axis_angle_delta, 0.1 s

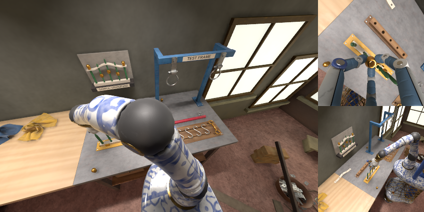R 418 367 198, 38 10 -92, 25 -97 0, 20, tips 0 -18 146, 15 9 146, -15 10 146. Base. Camera 18 132 729, 67 -17 -72, -24 -97 0

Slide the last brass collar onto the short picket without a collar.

position: 0.0 0.2 -0.8; gripper: 0.5; thumb: 0.0 0.9 -0.4; index: -0.9 -0.8 -0.5; middle: 0.9 -0.6 -0.5
base: 0.0 0.0 0.0
